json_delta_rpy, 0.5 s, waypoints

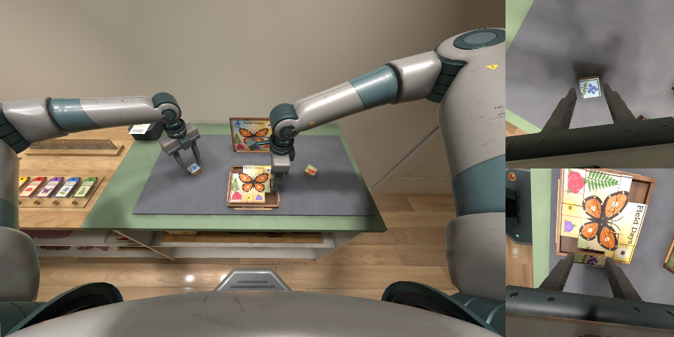R 483 -83 85, 0 -1 -100, 100 -1 0, 64. L 574 253 64, -1 0 -100, 73 -68 0, 56. Base. Head 0 52. Camera 131 1 607, 61 0 -79, 0 -100 0

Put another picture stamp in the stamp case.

{"right": {"position": {"x": 0.2, "y": 1.8, "z": -16.5}, "rotation": {"roll": 0.5, "pitch": 0.1, "yaw": 0.0}, "grip": 0.42}, "left": {"position": {"x": -0.1, "y": -0.1, "z": -9.3}}, "base": {"forward": 0.1, "left": 0.1, "turn_left": 0.0}}
